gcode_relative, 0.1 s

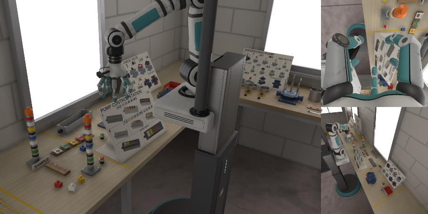R 297 315 1182, 0 0 -100, 55 -83 0, 90, tips 0 -53 146, 50 -16 146, 31 43 146, -31 43 147, -51 -16 146. Base. Camera -506 1332 1744, 44 -79 -43, -86 -51 4

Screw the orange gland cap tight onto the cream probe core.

M2
